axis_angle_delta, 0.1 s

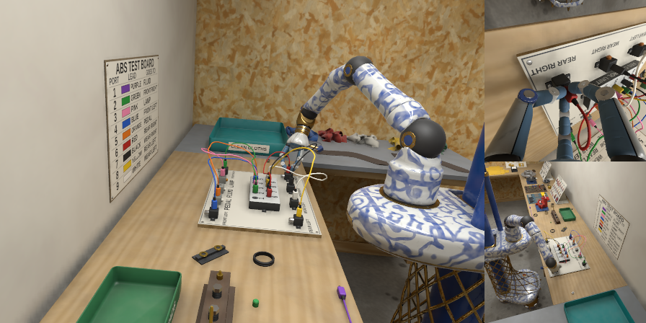R 353 -402 56, 25 46 -85, 55 66 51, 10, tips 0 -7 142, 15 6 144, -15 7 145. Base. Camera 534 955 516, 1 -95 -31, -100 -4 8

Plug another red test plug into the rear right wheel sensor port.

position: 0.0 0.0 0.0; gripper: 1.7; thumb: 0.0 -0.3 0.1; index: 0.2 0.1 0.0; middle: -0.2 0.1 0.0
base: 0.0 0.0 0.0
